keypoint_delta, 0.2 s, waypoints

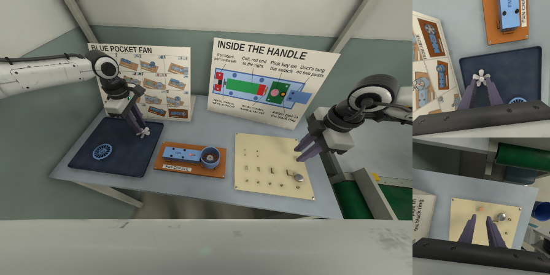R 338 439 236, -1 100 0, -14 0 -99, 30. L -281 451 374, 0 100 0, -14 0 -99, 28. Base. Head 0 55. Camera 494, 0 82 57, 100 0 0

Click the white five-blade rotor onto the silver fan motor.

R518510500501501500501501500 L500500500499500501499500501 B500500500
